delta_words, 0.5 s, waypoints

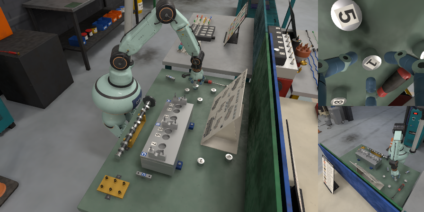R 241 902 1247, 8 97 24, 31 -25 92, 48, tips 0 -32 147, 28 16 146, -28 16 146. Base. Camera 945, -1 66 75, 100 2 0

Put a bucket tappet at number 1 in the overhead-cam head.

R down 19 near 1 tipaway 0 close 1i500500500m500500500 B500500500
